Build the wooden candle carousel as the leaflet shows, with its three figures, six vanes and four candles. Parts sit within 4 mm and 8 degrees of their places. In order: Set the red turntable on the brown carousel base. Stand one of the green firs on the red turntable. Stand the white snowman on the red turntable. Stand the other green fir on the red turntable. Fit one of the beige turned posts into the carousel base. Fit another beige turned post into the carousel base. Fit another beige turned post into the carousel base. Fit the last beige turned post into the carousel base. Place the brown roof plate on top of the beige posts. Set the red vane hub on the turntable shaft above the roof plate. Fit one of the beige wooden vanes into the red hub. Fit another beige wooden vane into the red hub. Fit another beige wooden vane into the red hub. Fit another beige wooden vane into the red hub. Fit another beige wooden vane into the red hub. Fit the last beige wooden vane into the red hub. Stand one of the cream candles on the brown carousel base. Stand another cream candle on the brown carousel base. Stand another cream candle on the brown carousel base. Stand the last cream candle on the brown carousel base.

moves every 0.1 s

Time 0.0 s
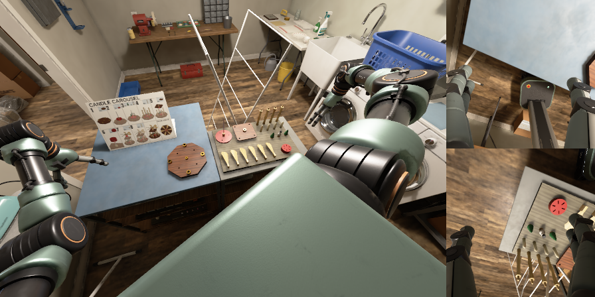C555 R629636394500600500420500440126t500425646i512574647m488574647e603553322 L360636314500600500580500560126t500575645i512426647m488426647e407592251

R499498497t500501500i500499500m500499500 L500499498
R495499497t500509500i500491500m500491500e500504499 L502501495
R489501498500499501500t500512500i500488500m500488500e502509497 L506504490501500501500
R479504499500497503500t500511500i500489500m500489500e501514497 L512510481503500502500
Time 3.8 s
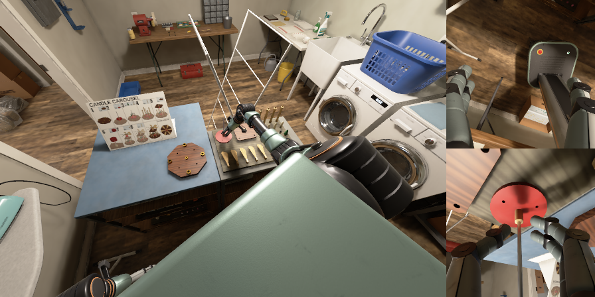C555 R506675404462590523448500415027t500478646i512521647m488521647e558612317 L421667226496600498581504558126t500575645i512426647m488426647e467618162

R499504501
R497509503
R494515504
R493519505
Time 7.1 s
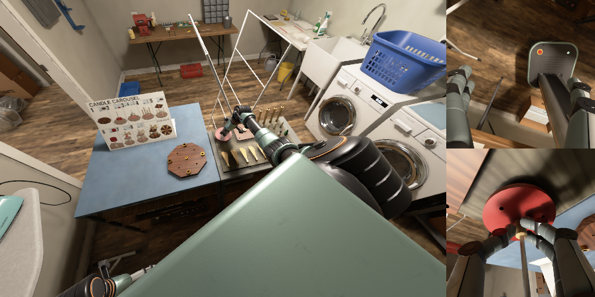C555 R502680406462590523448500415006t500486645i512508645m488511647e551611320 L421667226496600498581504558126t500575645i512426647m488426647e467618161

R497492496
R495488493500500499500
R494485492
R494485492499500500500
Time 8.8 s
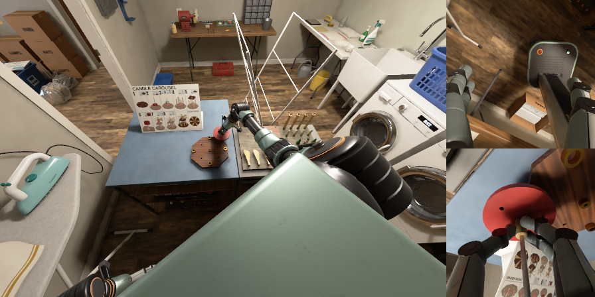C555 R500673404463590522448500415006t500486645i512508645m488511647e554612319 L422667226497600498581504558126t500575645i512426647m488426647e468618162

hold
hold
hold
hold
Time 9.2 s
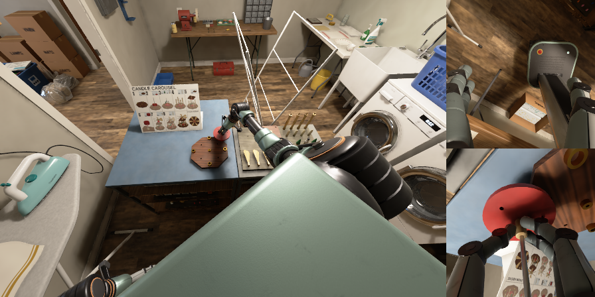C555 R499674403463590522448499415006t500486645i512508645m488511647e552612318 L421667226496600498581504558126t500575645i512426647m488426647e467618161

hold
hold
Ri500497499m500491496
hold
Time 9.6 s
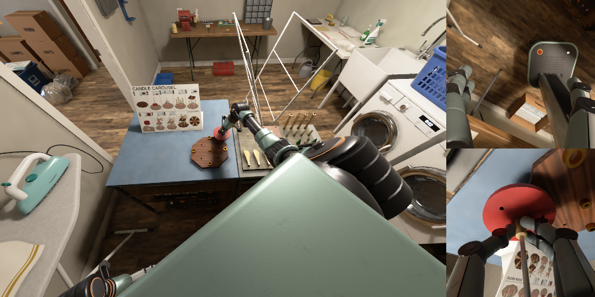C555 R499674404463590522448499415006t500486645i512508645m488511647e552612318 L421667226496600498581504558126t500575645i512426647m488426647e467618161

hold
R498498496
R495499492500501500500
R489500484499502500500
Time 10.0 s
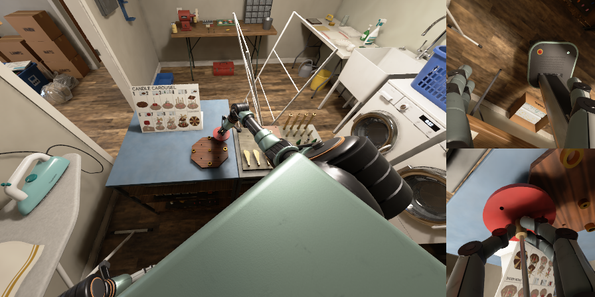C555 R499674402463590522447499415006t500486645i512508646m488511647e553613317 L421667226496600498581504558126t500575645i512426647m488426647e467618161

R482501475498502500500
R476502468498503499500
R472502463497504499500
R473502463497504499500
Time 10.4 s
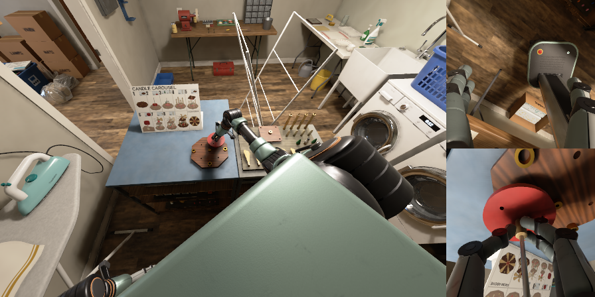C555 R489675390465591520443497418006t500486645i512508646m488511646e549619309 L421667226496600498581504558126t500575645i512426647m488426647e467618161

R475502466498503500500
R482501475499502500500
R489500483498502500500
R494499491
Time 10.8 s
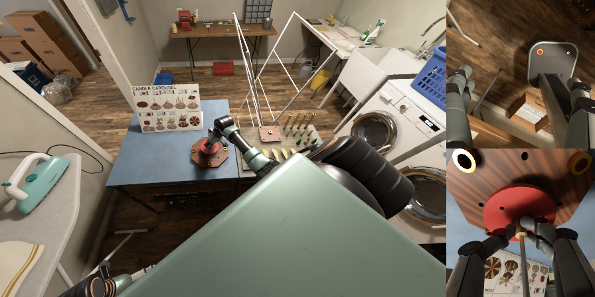C555 R481676379466592519440495420006t500486645i512508646m488511646e545623302 L421667226496600498581504558126t500575645i512426647m488426647e467618162

R498500496
hold
hold
hold
R501501499500499498500
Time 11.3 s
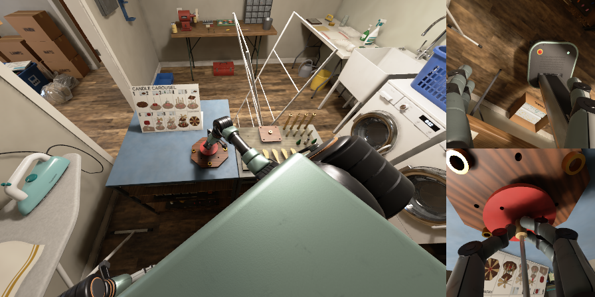C555 R480676378466592519440494420006t500486645i512508646m488511646e544623301 L421667226496600498581504558126t500575645i512426647m488426647e467618162

R500503499499499496500
R500502499
R500500500
R501500500
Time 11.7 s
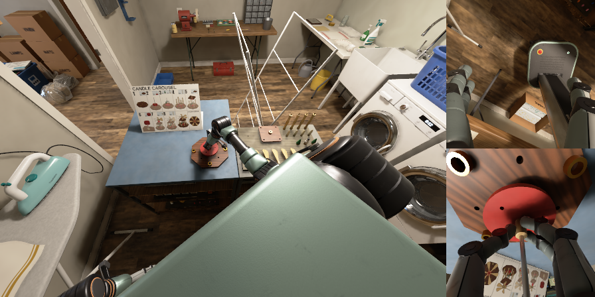C555 R480678378469594518440496420006t500486645i512508646m488511646e542623301 L421667226496600498581504558126t500575645i512426647m488426647e467618161

R501500499
R501500499
R500500499
R500500499
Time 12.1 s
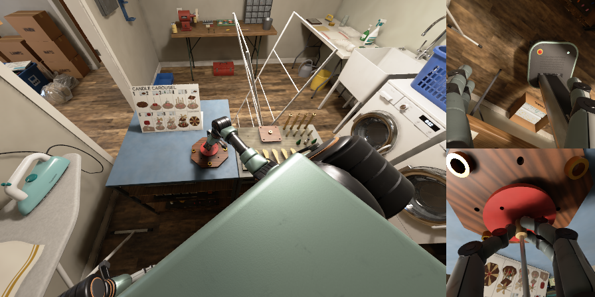C555 R480679378469594518440496420006t500486645i512508646m488511646e542623301 L421667226496600498581504558126t500575645i512426647m488426647e467618162

R500500499
R501502499
R500502499
R500501499
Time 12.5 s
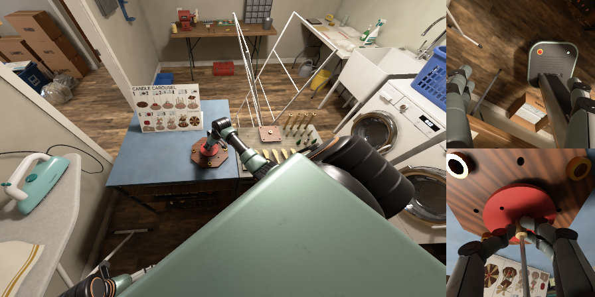C555 R480680378469594518440496420006t500486645i512507646m488511646e542623301 L421667226496600498581504558126t500575645i512426647m488426647e467618162

Ri500498500
hold
hold
R501500499
R501502499
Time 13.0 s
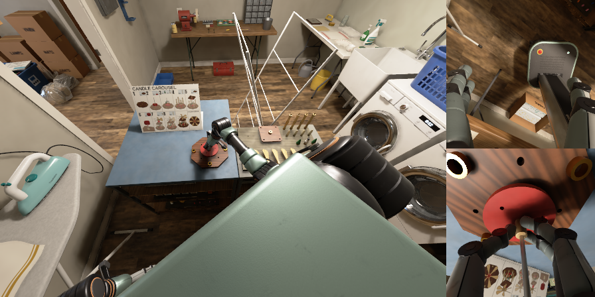C555 R480680378469594518440496420006t500486645i512507646m488511646e542623301 L421667226496600498581504558126t500575645i512426647m488426647e467618162

R501502499
R500502499
hold
hold
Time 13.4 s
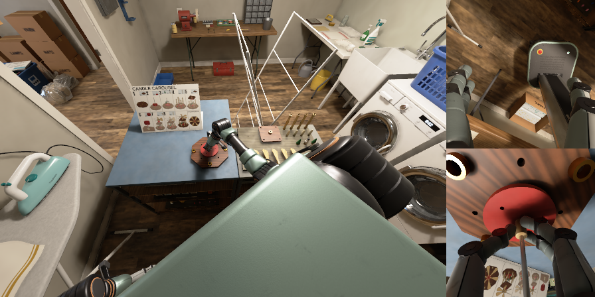C555 R480681378469593518440496420006t500486645i512507646m488511646e542623301 L421667226496600498581504558126t500575645i512426647m488426647e467618162

Rt500506497m500493497
Rt500502499i500499500m500498499
Rt500499500i500501500m500501500
Rt500498500i500503500m500502500
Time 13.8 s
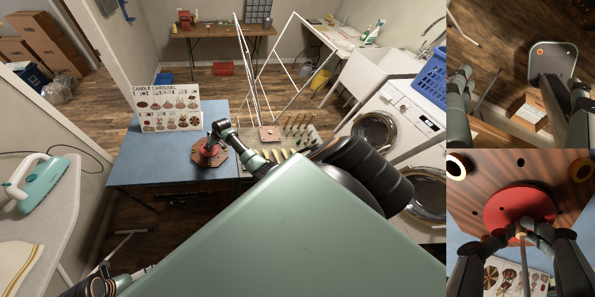C555 R480681378469594518440496420008t500485645i512508646m488512647e542623301 L421667226496600498581504558126t500575645i512426647m488426647e467618162

Rt500497500i500504500m500503500
Rt500496500i500505500m500504500
Rt500488500i500515500m500512500
Rt500488500i500517500m500514500
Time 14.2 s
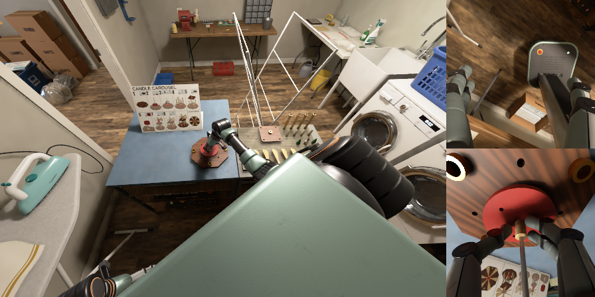C555 R480681378469594518440496420025t500477645i512517646m488520647e542623301 L421667226496600498581504558126t500575645i512426647m488426647e467618162

Rm500511500
hold
hold
hold
R501499499
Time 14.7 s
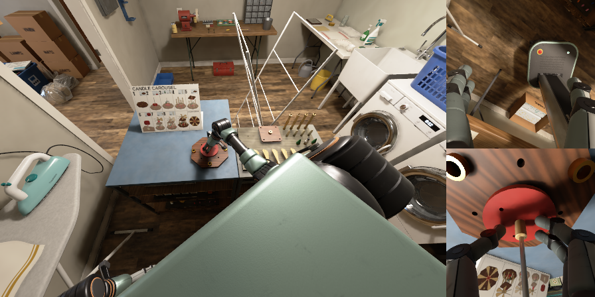C555 R480681378469594518440496420040t500471645i512528646m488528647e542623301 L421667226496600498581504558126t500575645i512426647m488426647e467618162

R505496497
R511492493
R520487489
R526484487500499501500
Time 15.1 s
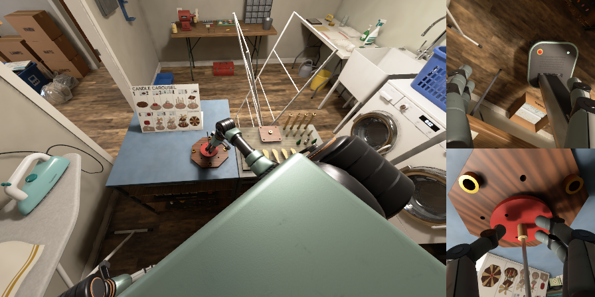C555 R486678375469593518440496420040t500471645i512528646m488528647e548624299 L421667226497600498581504558126t500575645i512426647m488426647e467618161

R524485491501498506500
R519488497502498510500
R517488503503497514500
R517488507504497517500
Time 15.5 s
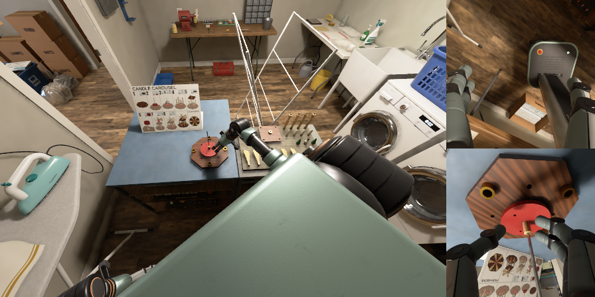C555 R494672375454586520445490417040t500471645i512528646m488528647e565621298 L421667226496600498581504558126t500575645i512426647m488426647e467618162

R517487508505498518500
R518486508505500518500
R518486508505502518500
R518486507505504518500
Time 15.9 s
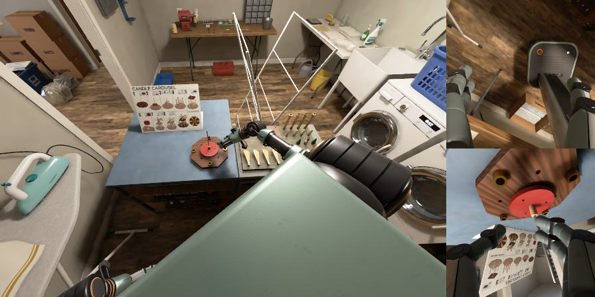C555 R501666378433570526448482417040t500471645i512528646m488528647e583612299 L421667226496600498581504558126t500575645i512426647m488426647e467618162

R517486507505505517500
R515487506504506514500
R510490504502505510500
R505494502501504506500
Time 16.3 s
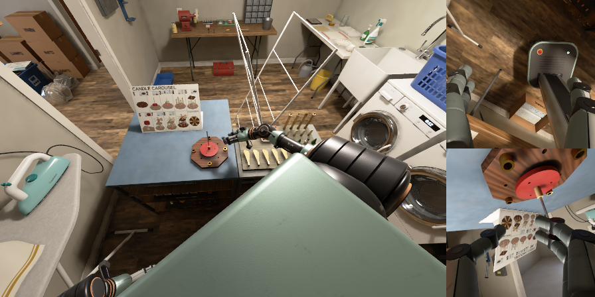C555 R506661381424555535445476420040t500471645i512528646m488528647e593605298 L421667226496600498581504558126t500575645i512426647m488426647e466618162

R502497501501502503500
hold
hold
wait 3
R499499498
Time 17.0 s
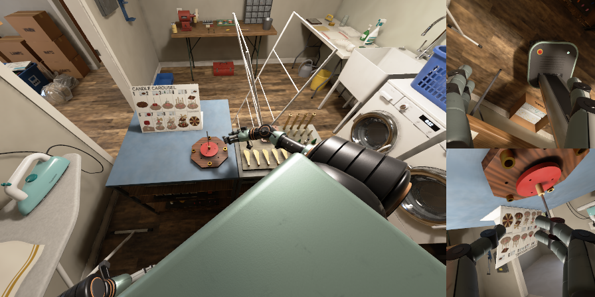C555 R507661382424554536445475420040t500471645i512528646m488528647e594605298 L421667226496600498581504558126t500575645i512426647m488426647e467618162

hold
hold
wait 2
R501497500500502502500
R502494501500504504500
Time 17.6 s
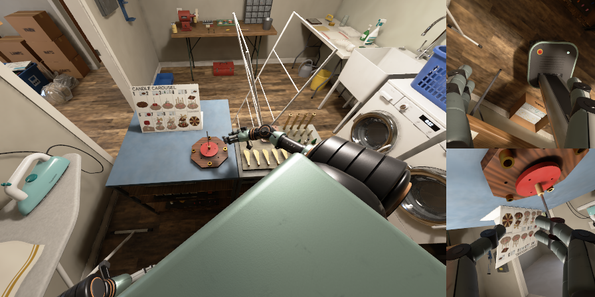C555 R507661382424553537444475421040t500471645i512528646m488528647e594604298 L421667226496600498581504558126t500575645i512426647m488426647e467618162

R505490502501506506500
R508488504501509507500
R512487506501513508500
R516487507500516509500
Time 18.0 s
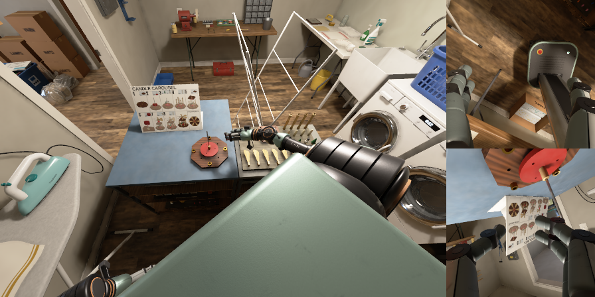C555 R510656384424545548437469429040t500471645i512528646m488528647e598601296 L421667226496600498581504558126t500575645i512426647m488426647e467618162

R521490507498518508500
R527493507497520507500
R531498506497521505500
R534503503495521503500
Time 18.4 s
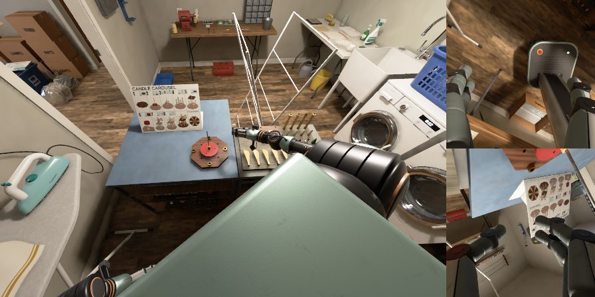C555 R522653388437540566423460451040t500471645i512528646m488528647e605593295 L421667226496600498581504558126t500575645i512426647m488426647e467618162

R535508500494521500500
R534511497493519498500
R531511494493517497500
R527510493494514497500
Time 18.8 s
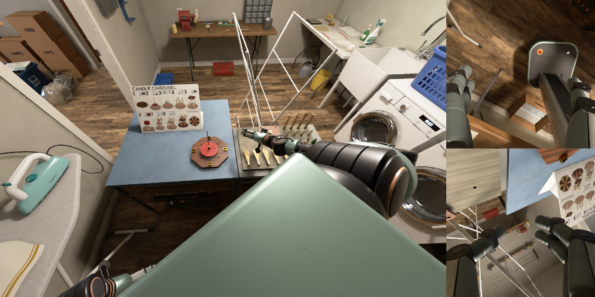C555 R537658387458548577412457479040t500471645i512528646m488528647e609587295 L421667226496600498581504558126t500575645i512426647m488426647e467618162

R520508494495510497500
R512505496497506498500
R504502497
hold
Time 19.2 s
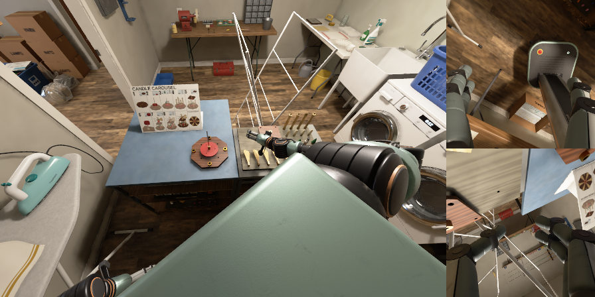C555 R544661385467553578409459490040t500471645i512528646m488528647e610585295 L421667226496600498581504558126t500575645i512426647m488426647e467618162

hold
hold
hold
B502498497
B511492488
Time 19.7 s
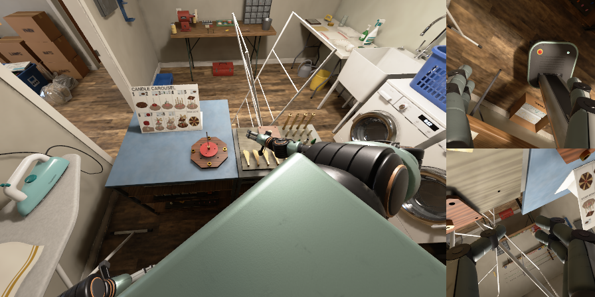C555 R544661386467553579409459490040t500471645i512528646m488528647e610585296 L421667227496600498581504558126t500575645i512426647m488426647e467619162

B523485476
R500502504 B529480469
B526482472
B516489483
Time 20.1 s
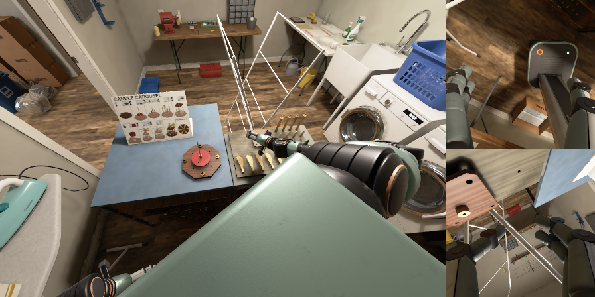C556 R544662385467553578409459490040t500471645i512528646m488528647e610585292 L421667225496600497581504558126t500575645i512426647m488426647e467618158

hold
hold
hold
hold
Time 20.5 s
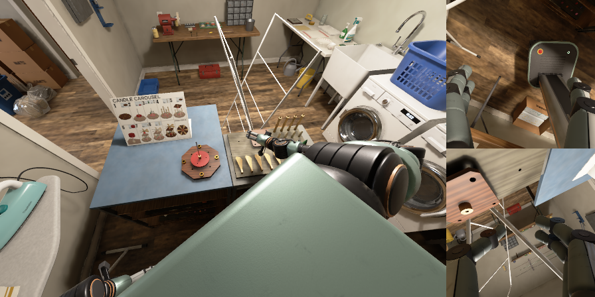C555 R544660386467552579409459489040t500471645i512528646m488528647e610584298 L421667227496600498581504558126t500575645i512426647m488426647e466618163

hold
hold
hold
hold
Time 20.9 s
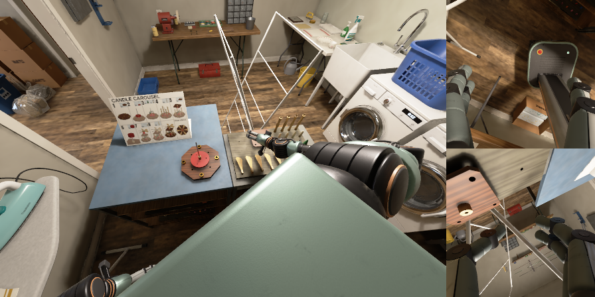C555 R544661385467553578409459490040t500471645i512528646m488528647e610585294 L421667226496600498581504558126t500575645i512426647m488426647e467618161

hold
R503498498499503501500t500501500i500499500m500498500
R508501501496507502500
R515504502492513503500t500505499i500497500m500496499
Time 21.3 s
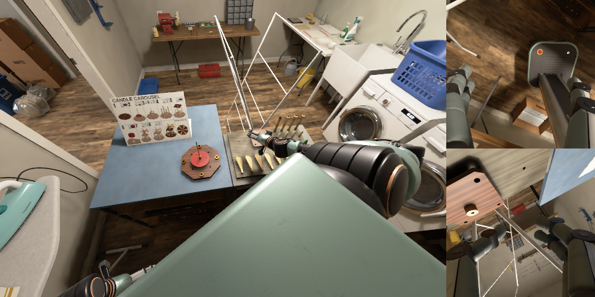C555 R546662386472555578410457498038t500471645i512527646m488527647e610584296 L421667226496600498581504558126t500575645i512426647m488426647e467619162

R521505503488519503500t500501500i500500501m500499500
R525505502486523504500t500503500i500498500m500497500
R526505502486525504500i500497500m500498500
R528505502485527503500t500502500i500498500
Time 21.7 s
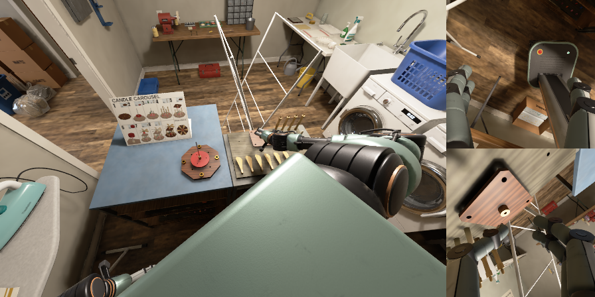C555 R558665387494570571419455538033t500475645i512525646m488524646e610579301 L421667226496600498581504558126t500575645i512426647m488426647e467618162

R528504502485527503500i500498500
R529504502486527503500t500502500i500498500m500498500
R530504501486527503500t500499500i500500501m500501500
R530503501486527504500t500500501i500499500m500501500
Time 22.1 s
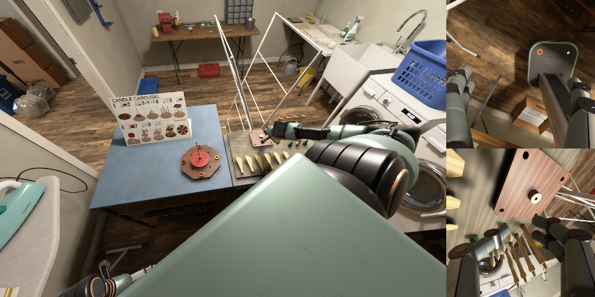C555 R572667387516584552444464575031t500476645i512524647m488523646e609577306 L421667226496600498581504558126t500575645i512426647m488426647e467618162

R530502501486528504500i500501500m500501500
R530502501487528504500i500500499
R530502500487527505500
R532502500488527505500
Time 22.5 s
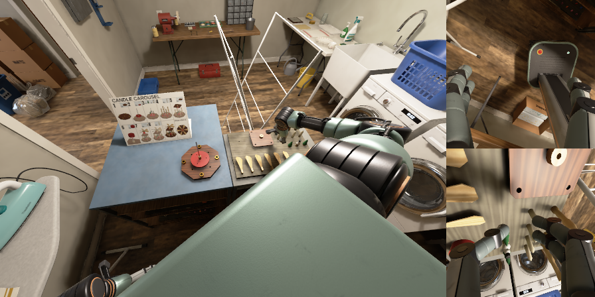C555 R585669387526593526483478596031t500475646i512524646m488524646e606579310 L421667226496600498581504558126t500575645i512426647m488426647e467618162

R532501499489527505500
R532501499489528506500
R531501498490528506500
R526504497492524506500
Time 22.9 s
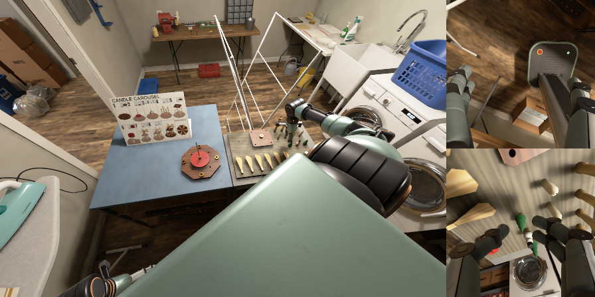C555 R599670386522598500525494597031t500476646i512524646m488524646e601584313 L421667226496600498581504558126t500575645i512426647m488426647e467618162

R521505497494519505500
R513508497497511502500
R506510498499505500500
R502507498
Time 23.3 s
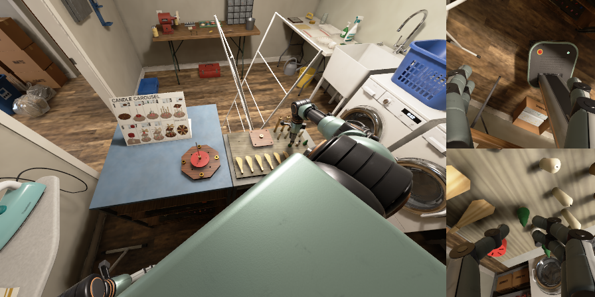C555 R604675386517598492539500592031t500476646i512524646m488524646e596589315 L421667226496600498581504558126t500575645i512426647m488426647e466618161

hold
hold
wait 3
R500498500
hold
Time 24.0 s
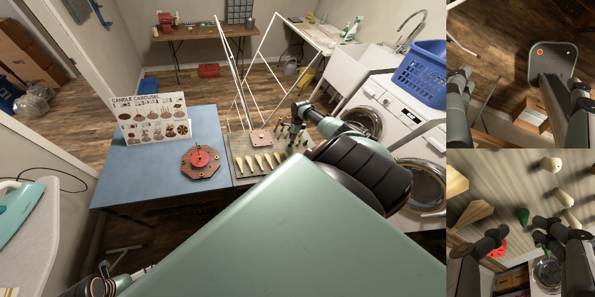C555 R604675386518598493539500592031t500476646i512524646m488524646e595589315 L421667226496600498581504558126t500575645i512426647m488426647e466618161

hold
hold
R500503500
R501509500
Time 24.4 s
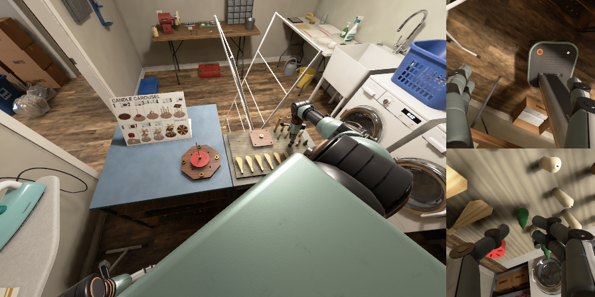C555 R604676386518598493539500592031t500476646i512524646m488524646e594590316 L421667226496600498581504558126t500575645i512426647m488426647e466618162

R502516500
R503520500
R502518499
R501513499
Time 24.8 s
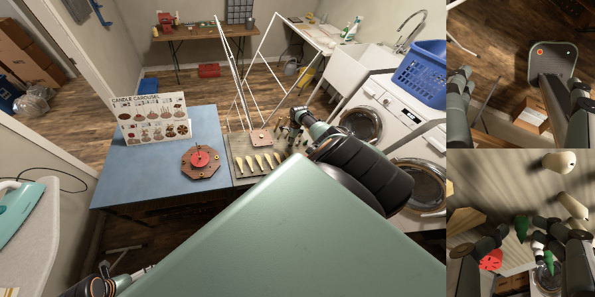C555 R605684386518598493539500592031t500476646i512524646m488524646e588595317 L421667226496600498581504558126t500575645i512426647m488426647e466618161

R501506499
hold
hold
Rt500505499i500497500m500496500
Rt500506499
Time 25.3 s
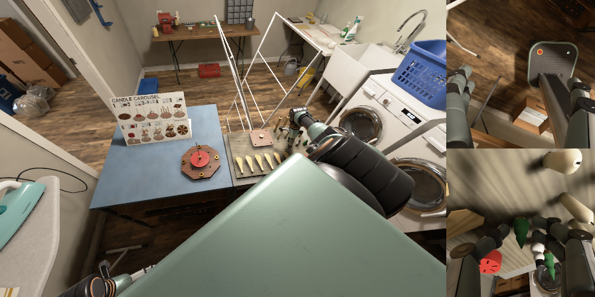C555 R605686386518598493539500592028t500478646i512522646m488522646e587596318 L421667226496600498581504558126t500575645i512426647m488426647e466618162

Rt500506499i500496500m500495500
Rt500505500i500496500m500495500
Rt500504500m500495500
Rt500504500i500496500m500495500
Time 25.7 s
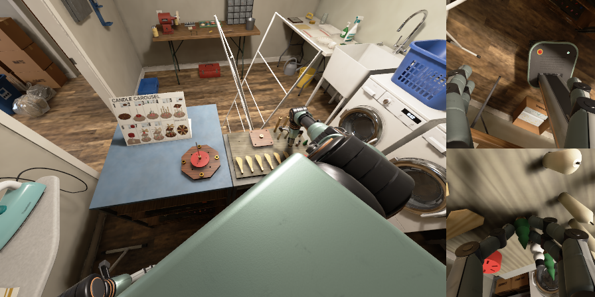C555 R605685386518598493539500592017t500483645i512518646m488517647e587596318 L421667226496600498581504558126t500575645i512426647m488426647e466618161

Rt500504500m500495500
Rt500499500i500496501m500501500
Ri500496501m500501500
Ri500496501
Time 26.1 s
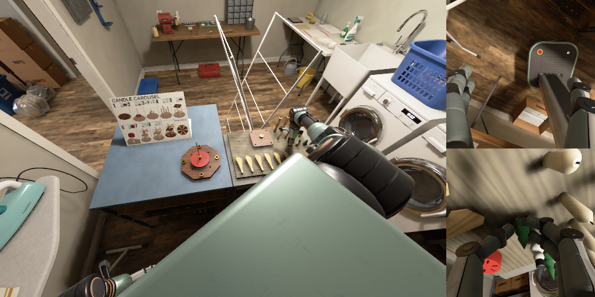C555 R606685386518598493539500592016t500483646i512515647m488517647e587596318 L421667226496600498581504558126t500575645i512426647m488426647e467618162

Rt500502499i500499499m500498499
Rt500506498i500498498m500495498
R500498498t500505499i500499499m500496499
R500496498
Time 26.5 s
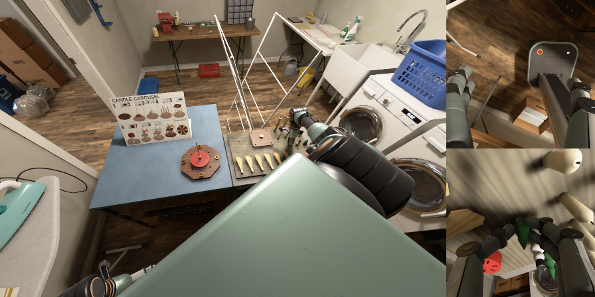C555 R605685386518598493539500592014t500484645i512514646m488516646e587596318 L421667226496600498581504558126t500575645i512426647m488426647e467618161

R500494499i500498499
R500491499t500504499i500497499m500496499
R499489499
R500490499
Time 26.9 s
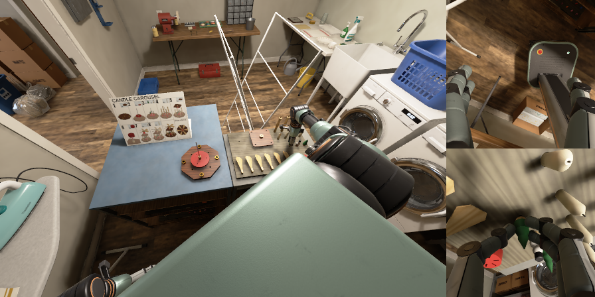C555 R605682386518598493539499592013t500485646i512514646m488516647e589594317 L421667226496600498581504558126t500575645i512426647m488426647e466618161

R500493499
hold
hold
hold
R499496499
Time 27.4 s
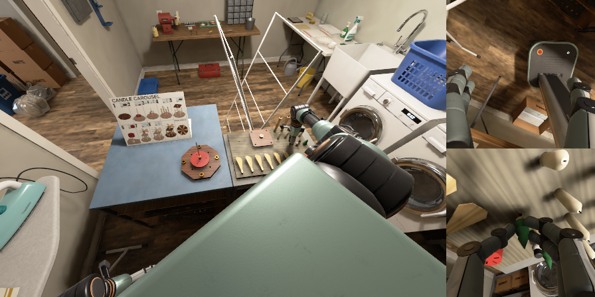C555 R605681386518598493539500592013t500485646i512514646m488516647e590593317 L421667226496600498581504558126t500575645i512426647m488426647e466618161

R499493499
R497489498499500500500
R492487498498501501500
R485488499497501501500
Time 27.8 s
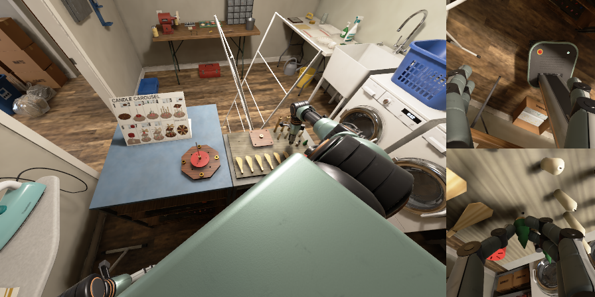C555 R603677386517598491539502592013t500485646i512514646m488516647e592592317 L421667226496600498581504558126t500575645i512426647m488426647e466618162

R479490499497501501500
R471491499496502501500
R465491498495503501500
R459492498495503501500
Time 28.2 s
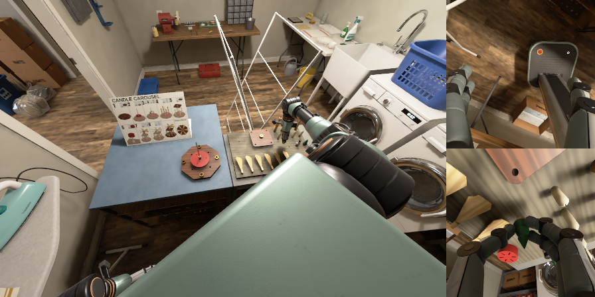C555 R590673386515598484542508590013t500485646i512514646m488516647e588594318 L421667226496600498581504558126t500575645i512426647m488426647e466618161

R454493497495502501500
R449494497496502501500
R446495498497503501500
R446496498497503501500t500505498i500499500m500495498
